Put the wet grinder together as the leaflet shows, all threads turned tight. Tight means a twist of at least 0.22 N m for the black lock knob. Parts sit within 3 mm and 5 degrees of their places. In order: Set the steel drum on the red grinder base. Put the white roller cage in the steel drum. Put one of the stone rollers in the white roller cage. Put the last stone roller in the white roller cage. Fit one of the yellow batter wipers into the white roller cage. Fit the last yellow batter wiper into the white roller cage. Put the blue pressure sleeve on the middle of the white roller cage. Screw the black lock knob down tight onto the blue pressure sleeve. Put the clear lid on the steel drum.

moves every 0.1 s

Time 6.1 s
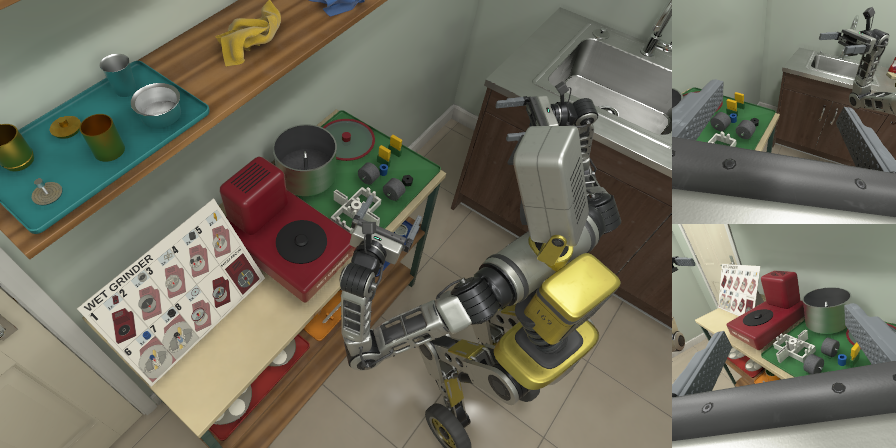C555 R614746509400507494493495600110e691811515 L536741432543507590590508457110e518808373

hold
R500498500 L500498500
R500493500e500493500 L500493500e500493500
R500487500e500486499 L500486500e501487500
R500481500e500481499 L500481500e500481500
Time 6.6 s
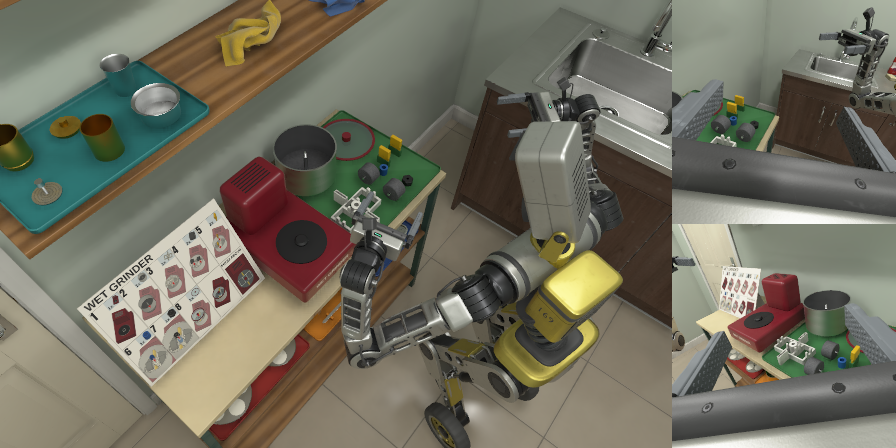C555 R614741509400507494493495600110e691807516 L536736432543507590590508457110e518805373

R500476500e500476502 L500476500e499476499
R500474500e500474503 L500474500e498474499
R500476500e500476502 L500476500e499476499
R500479500e500479501 L500479500e500479500
R500481500e500482499 L500481500e501482501
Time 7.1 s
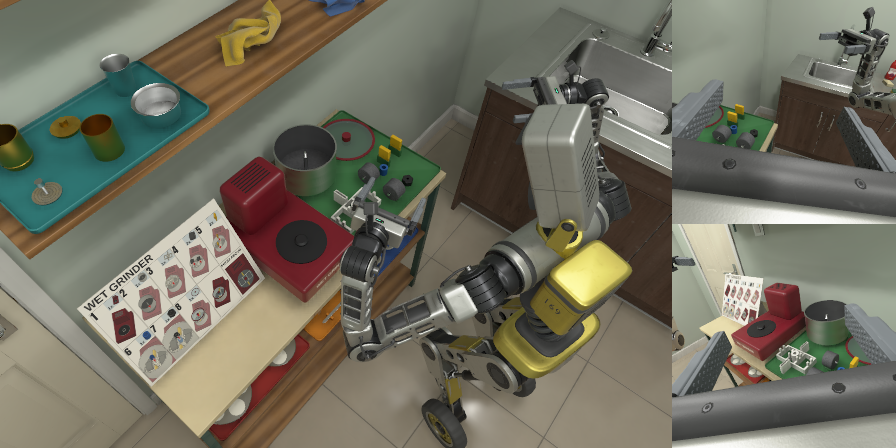C555 R614728509400507494494495600110e691794517 L536723432543507590590508457110e518792372

R500480500e500480499 L500480500e501480500
R500478500e500478500 L500479500e500479500
R500478500e500478501 L500478500e500478500
R500480500e500480500 L500479500e500480500
R500481500e500481499 L500480500e500481500
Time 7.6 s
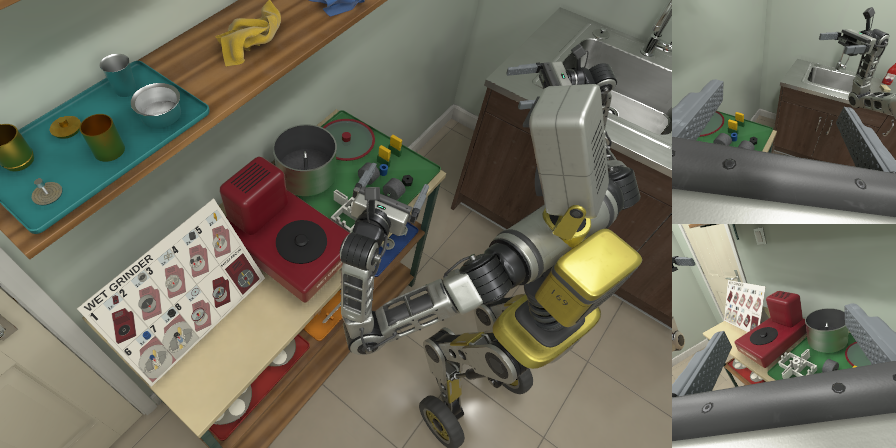C555 R614717509400507494494495600110e691783516 L536712432543507590590508457110e518780372

R500481500e500481499 L500481500e501481501
R500483500e500483497 L500484500e502484502
R500489500e500489497 L500490500e503490502
L500496500
hold
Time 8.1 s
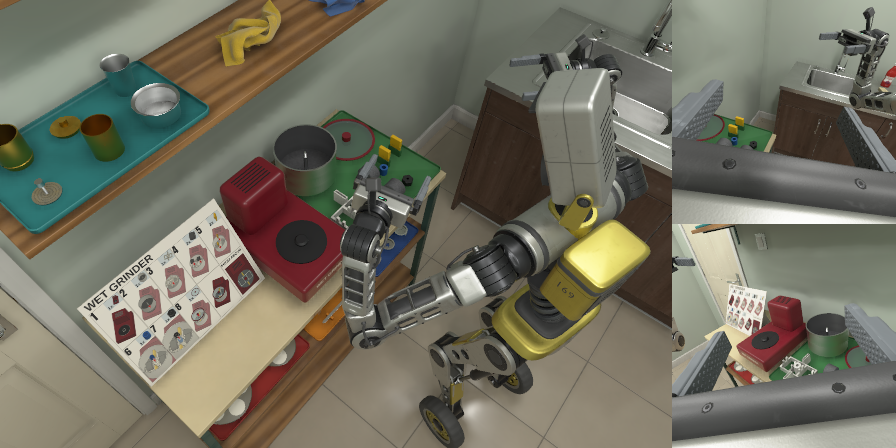C555 R614711509400507494494495600110e691776515 L536706432543507590590508457110e519773373

hold
hold
hold
hold
B500500505
B500500514
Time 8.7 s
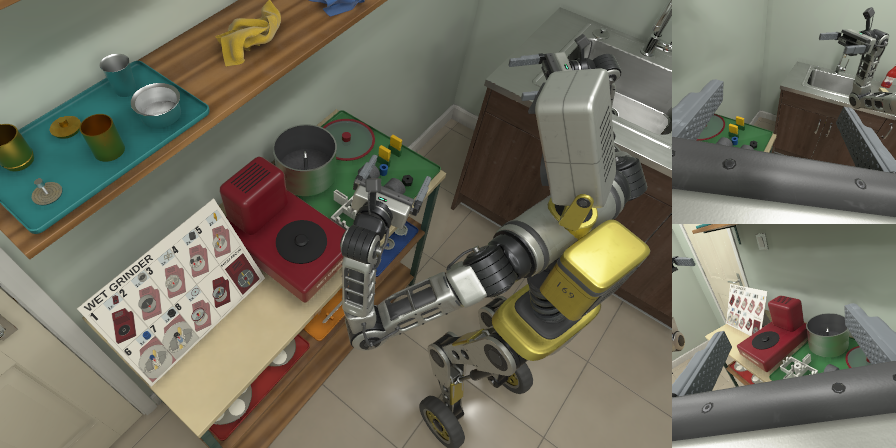C555 R613711509400507493492495600110e690776516 L536706431542507591590508458110e519773372

B500500523
B500500532
B500500540
L500500499 B500500548
R499499499 B500500555
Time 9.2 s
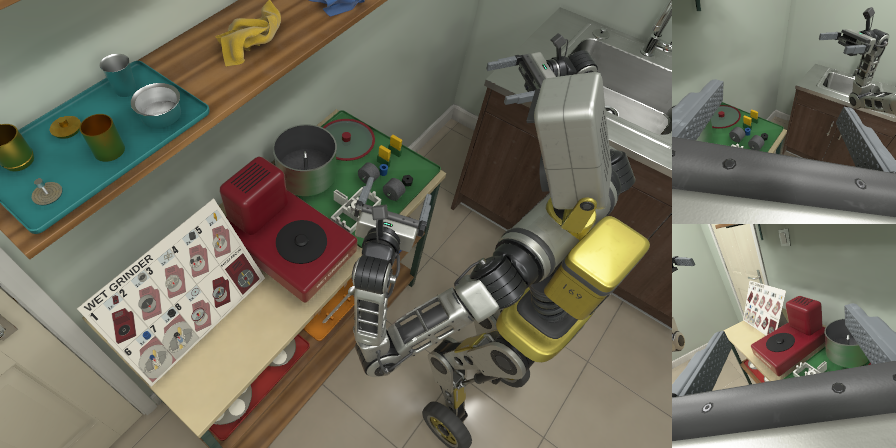C555 R599711505403507478478495597110e676776522 L534706416528507596596508472110e525773357

B500500561
B500500566
B500500571
R500500500 B500500576
L500500499 B500500579
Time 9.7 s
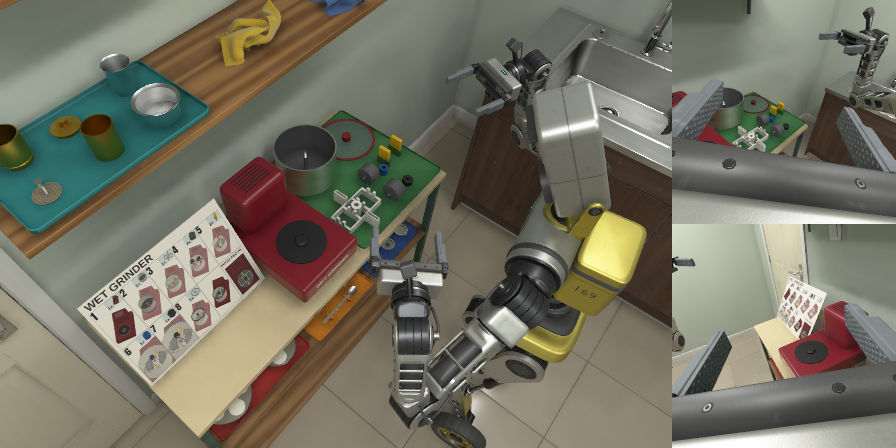C555 R575711491412507453453495588110e646775529 L536706389501507600600508498110e542773330

B500500580
R500500500 B500500580
B500500580
B500500579
B500500577
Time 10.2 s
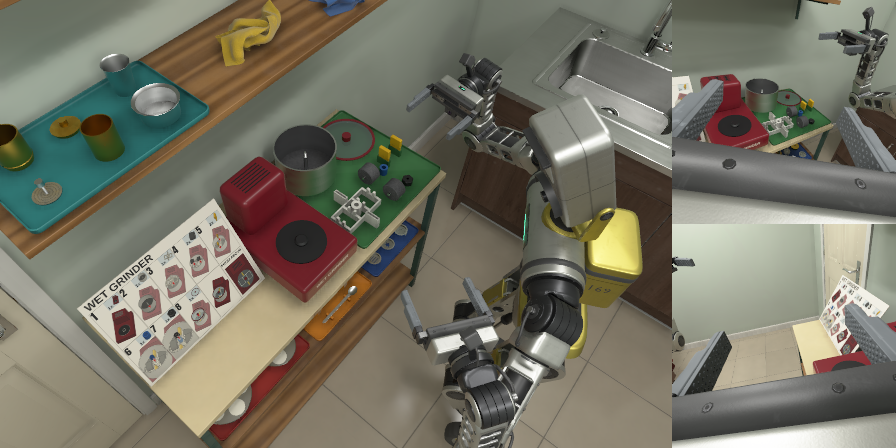C555 R553711469430507429428495570110e609775526 L547706360471507595596508528110e571773306

B500500574
B500500569
B500500564
B500500558
B500500551
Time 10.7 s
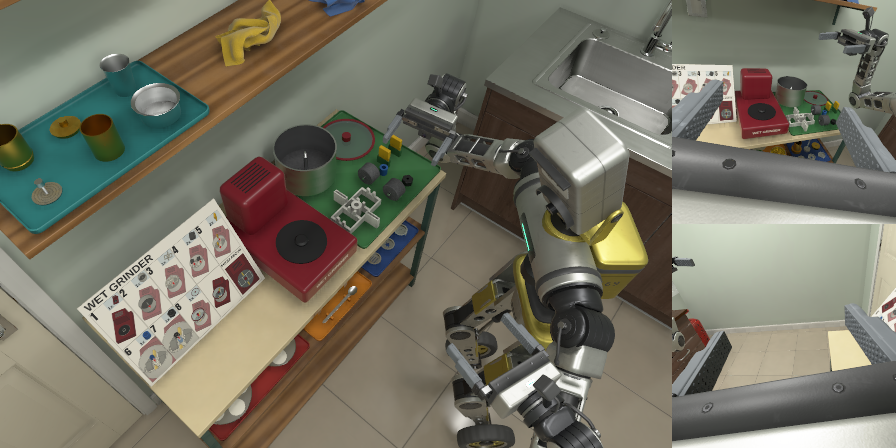C555 R541711447450507414413495550110e581775516 L563706339449507585586508551110e600773293

R500500501 L499500501 B500500543
B500500535
R500500501 B500500527
B500500518
B500500509
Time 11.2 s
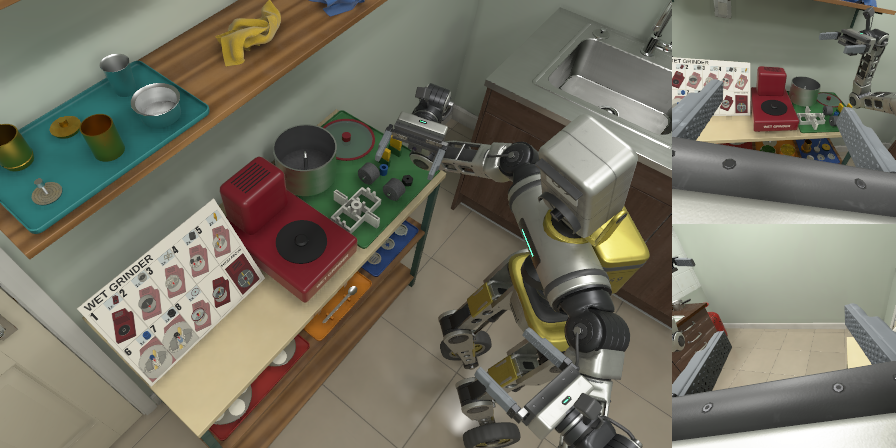C555 R538711437460507409409495540110e568775508 L570706332440507579580508560110e615773289

R500500501 B504500503
B514500500
L498500500 B527500499
B540500500
B551500501
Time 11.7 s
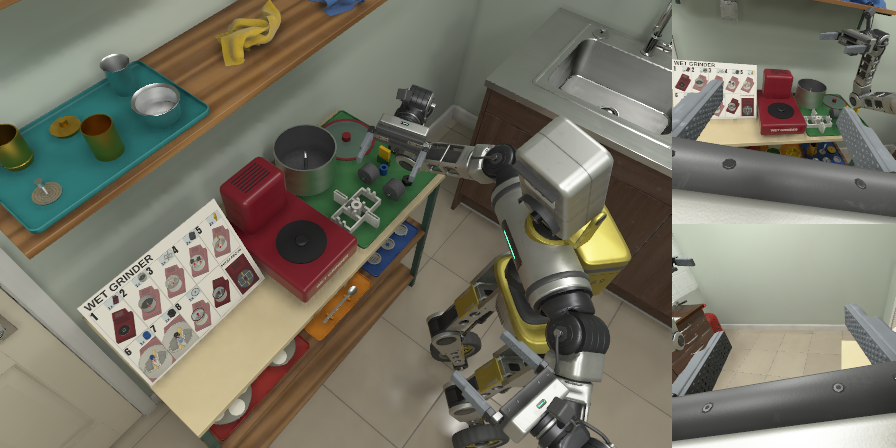C555 R525710435460507409409495540110e557775507 L557706331439507579580508560110e605773288

B558500501
B561500500
B561500500
B558500500
R501500500 B552500500
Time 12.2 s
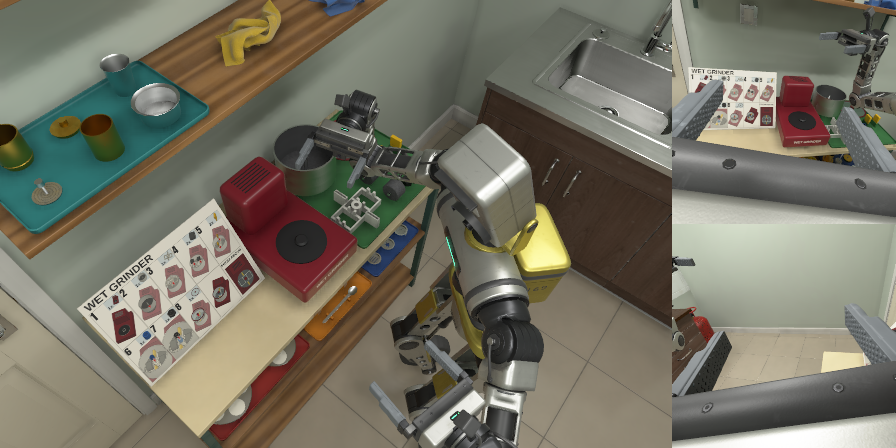C555 R492711431460507409409495540110e525775502 L524706326440507579580508560110e572773284

B543500500
B532500500
B519500500
B506500499
B500500493
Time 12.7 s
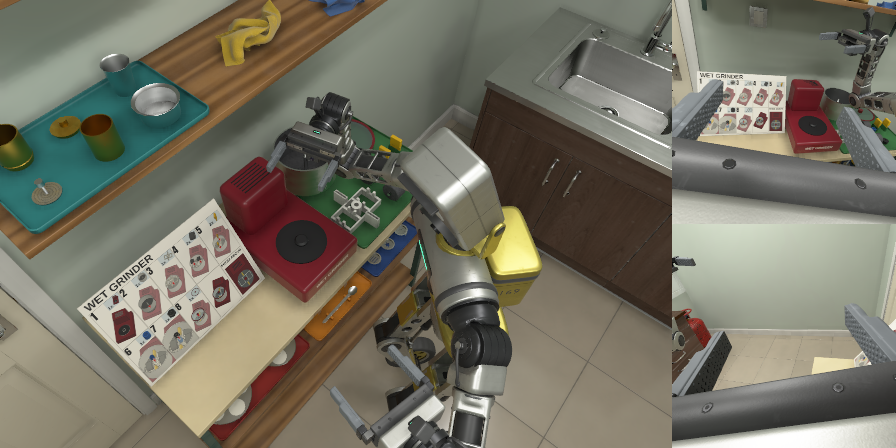C555 R480711430460507409409495540110e510776501 L512706325440507580580508560110e557773282

B499500482
B500500469
L498501501 B500500458
R500500501 B500500448
R501500501 L500500501 B500500440
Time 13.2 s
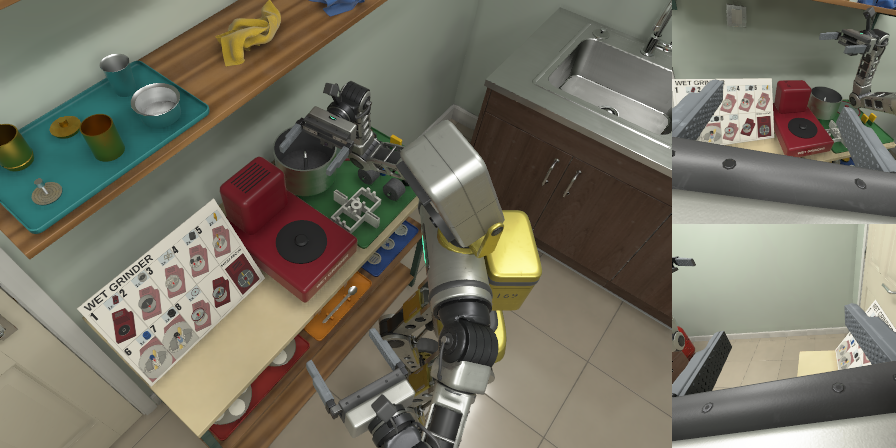C555 R486711444446507416416495553110e523776509 L502706336452507588588508547110e542773286

R500500501 B501500433
R500500501 B501500428
B500500425
B500500424
B500500424
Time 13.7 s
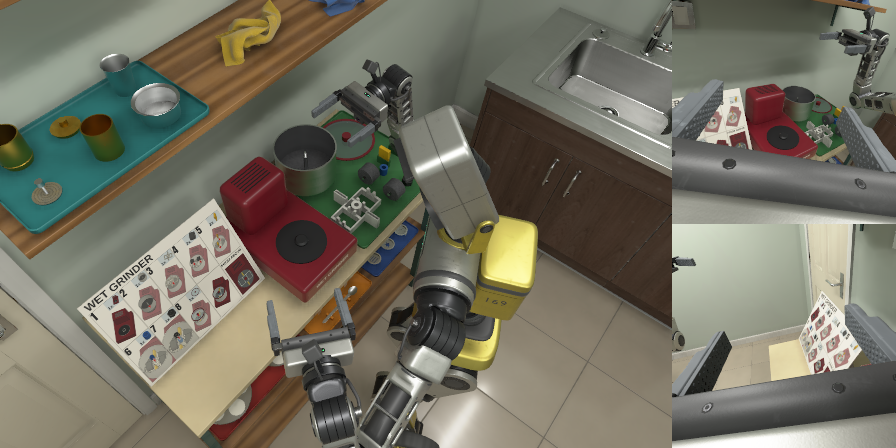C555 R501711469425507434434495575110e554776520 L486706360479507597597508521110e511773300

B500500426
B500500430
B500500436
B500500444
B500500453
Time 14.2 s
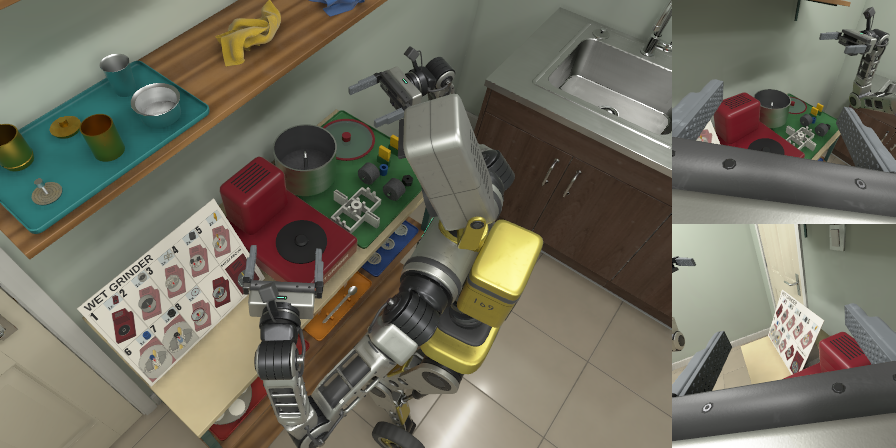C555 R519711485411507454454495589110e584776522 L478706384503507600600508496110e487773320

B500500463
R499500499 B500500474
L500500499 B500500486
R499500499
hold
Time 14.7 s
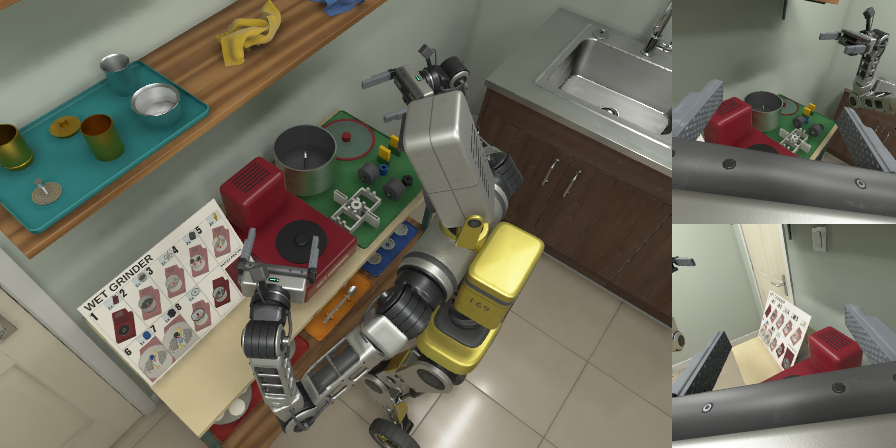C555 R524711489408507460460495592110e594776521 L477706390510507599599508490110e480773328

hold
hold
R496504508500502499500 L499499514501499500500
R491509516500503498500 L498499528502498499500
R489513522499505496500 L497503541501495498500
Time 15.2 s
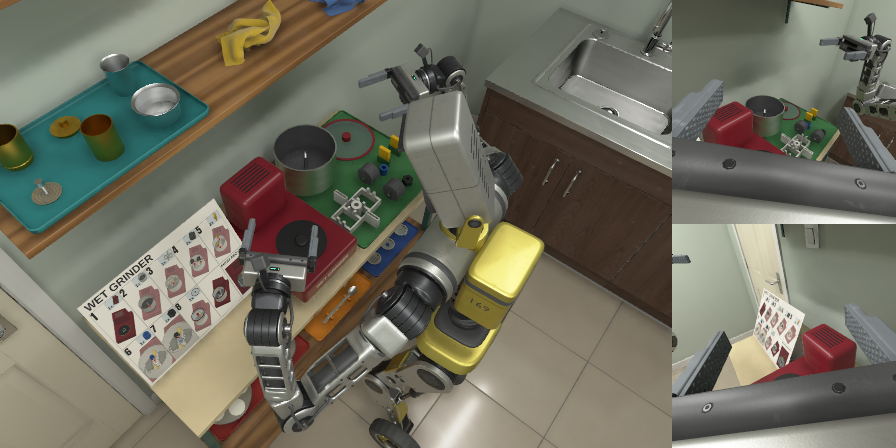C555 R521713493407509463463496593110e595776520 L476706398507505600599507492110e480773328

R488516523499507495500 L495508549500491497500
R488520525499508495500 L495512552500489496500
R487523526499509494500 L495514552500489496500
R486525527499510493500 L495516552499489497500e492478496
R486526527499510493500 L495518551499489497500e485481511
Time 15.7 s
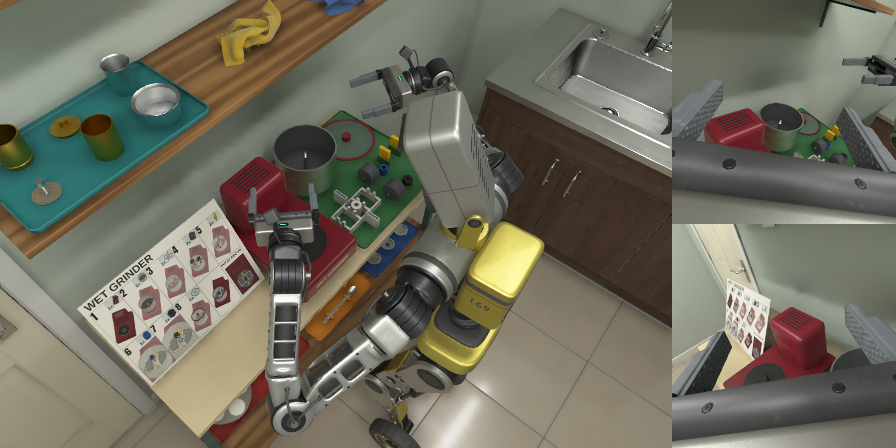C555 R514725507404519479478501598110e599779519 L473713427488507599599501512110e478766326

R487526526499510493500 L494519550498489497500e478491530
R487527526499510493500 L494519550498489497500e476500548
R488526526499510494500 L495519550497488497500
R488527526499510494485 L495520549497488497494
R489527525499510493500 L495522549496489496500
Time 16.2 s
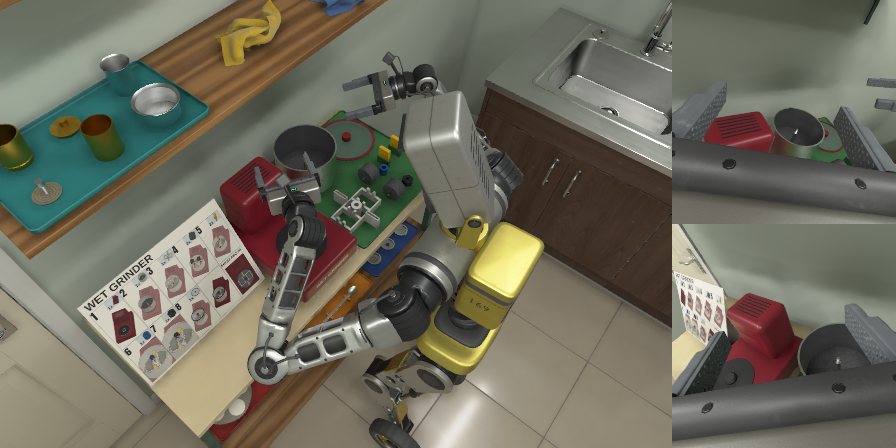C555 R507740522405531496497505600097e602781518 L470724454468513594595496532104e467766351

R489527525499510493466 L495524549495489496472
R489527524499510494500e496504497 L496524548494488496500
R489528524499510494476e495505496 L496525547494488496476
R489528524499510493500e496503498 L495527546493489496500
R489528524499510493500e494502498 L495529545493489496497
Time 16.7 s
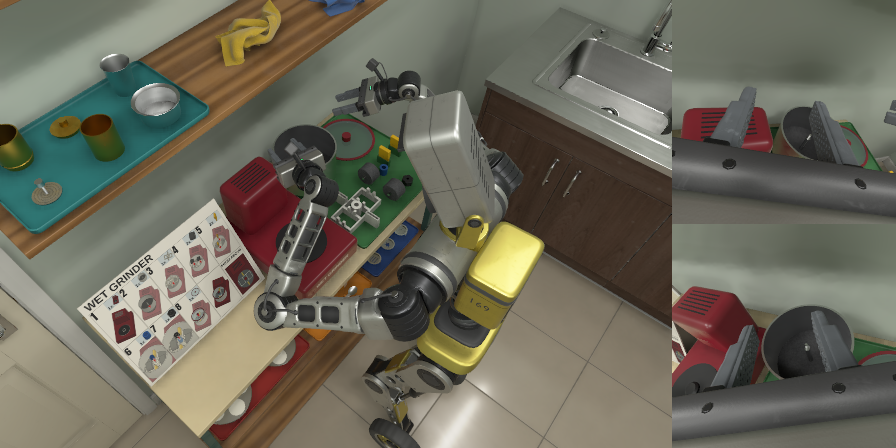C555 R501755535411543513517506598052e601782517 L467738480451527583585495552050e468768381

R490528523499510493500 L496531545492489495500e512495544
R490529523499510494500 L496532544492489494500e508483538
R490529522499510494500 L496533542492489494500e507477535
R491529522499510493497 L496535540491489494500e512480536
R491529522499510493497 L497539538491489493500e515479536
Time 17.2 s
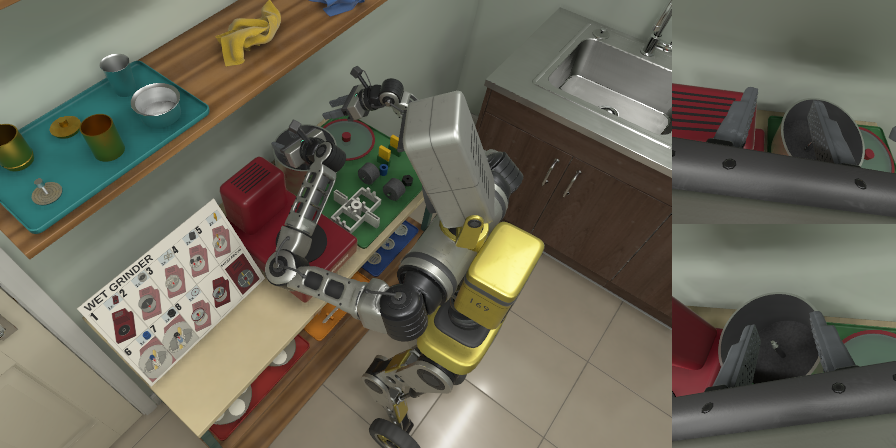C555 R495771548421554528536504593049e596784516 L465757503440544566572496569050e474761402

R491530521499510493500 L498541536491489492500e517475535
R492531519499510494500 L497544531491489492500e520475534
R493531518499509494500 L497547526491489492500e524478533
R494530515499508495500 L498551519492489493500e526485529
R496527512500506496500 L499551512493490494500e527494525
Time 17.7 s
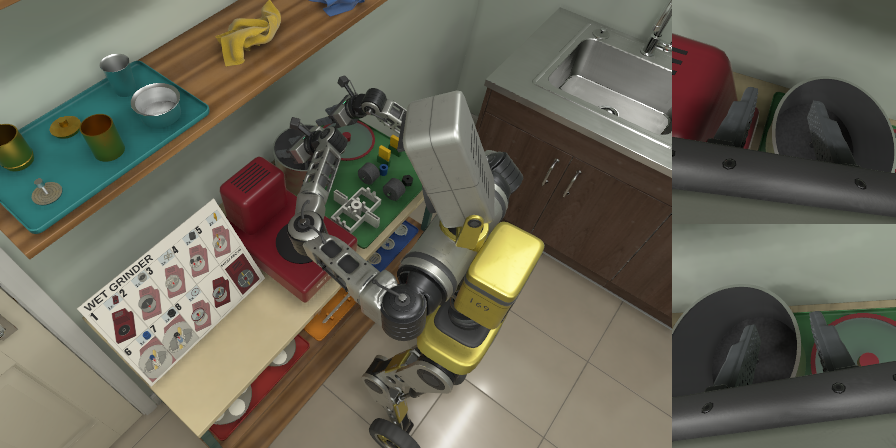C555 R491788557433563539551501586049e589786513 L464782517435561545557500582050e486749420

R497523509500504497500 L500544505496494496500e518500515
R498519506 L500534501e508504506
R498512503500501499500 L499520500
L500507500500500499500
hold
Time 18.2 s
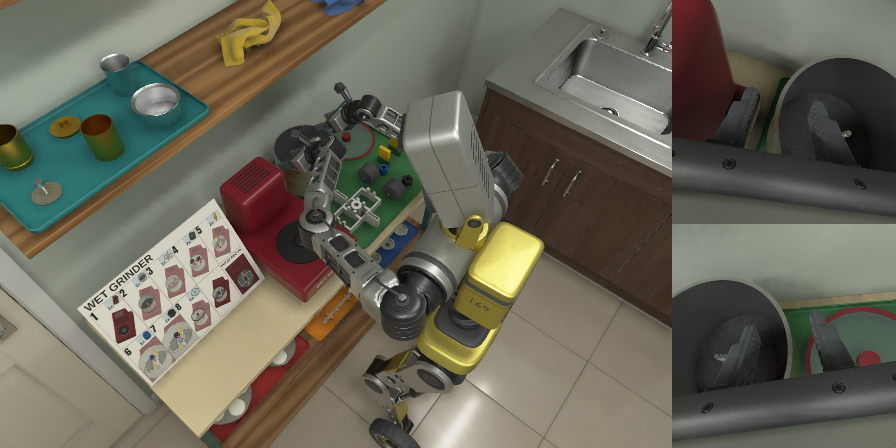C555 R490795560435565541553500585049e587787512 L464794518435564541554500584050e491750425

hold
R498508501 L498508501
R496516502 L497517502
R495523503 L496524503
R495525504 L495526503
